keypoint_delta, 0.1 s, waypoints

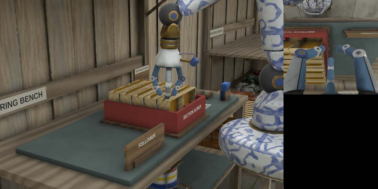R 79 338 1219, -4 100 2, -88 -2 -48, 34, tips 0 -25 147, 21 13 146, -22 13 147. Base. Camera 1373, 0 27 96, 100 1 0

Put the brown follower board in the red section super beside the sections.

R472501424494502502486498498t500499500i500500500m500500500 B500499500
